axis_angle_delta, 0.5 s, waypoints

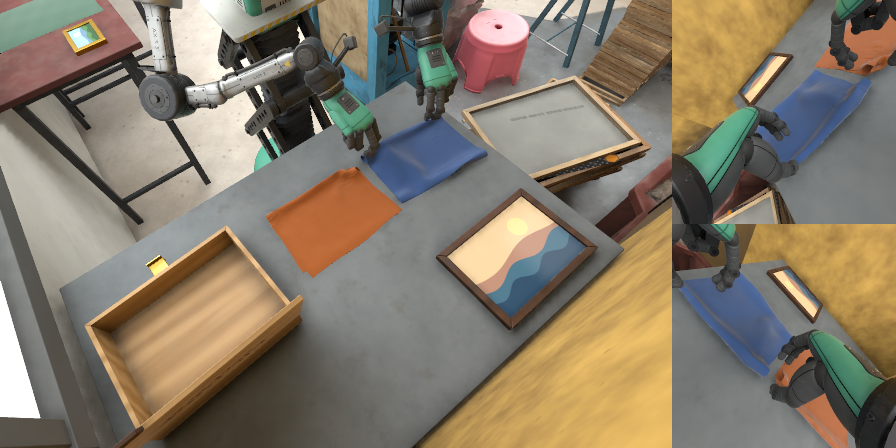R 446 -63 886, 4 -1 -100, 98 22 4, 41, tips 15 19 124, 24 74 125, 6 75 125, -10 41 66, -21 39 60. L 460 128 886, 4 -2 -100, -94 34 -5, 40, tips 15 -19 125, 24 -74 125, 6 -74 125, -10 -41 66, -21 -39 59. Base. Camera 894 -417 1537, -42 25 -87, 60 80 -6

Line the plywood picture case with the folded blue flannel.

right position: 0.0 3.5 -5.0; rotation: -0.20 0.97 0.16 2.4; gripper: 4.1; thumb: 0.0 -0.1 0.0; index: 0.0 0.0 0.0; middle: 0.0 0.1 0.0; ring: 0.0 0.0 0.0; little: 0.0 0.0 0.0
left position: 0.2 3.7 -5.0; rotation: 0.27 0.87 -0.42 2.6; thumb: 0.0 0.0 0.0; index: 0.0 -0.1 0.0; middle: 0.0 0.0 0.0; ring: 0.0 0.0 -0.1; little: 0.1 0.0 -0.1
base: 0.0 0.0 0.0
